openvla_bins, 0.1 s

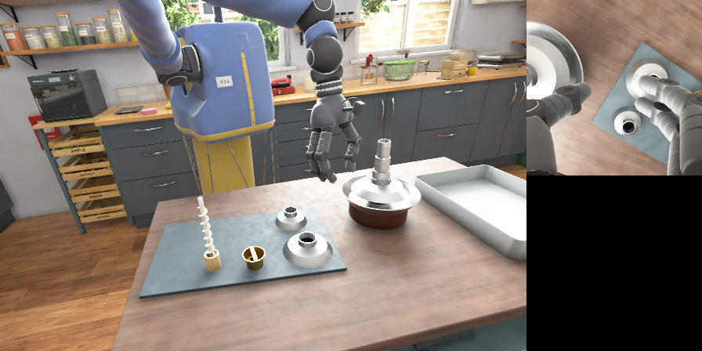R 185 -16 683, 19 95 25, -82 29 -49, 57, tips 0 -40 176, 15 39 178, -15 39 178. Base. Camera 1275, -8 -90 -42

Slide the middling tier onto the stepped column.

119 144 128 133 125 133 96 128 128 128 128 128 128 128 128 128 128 128 128
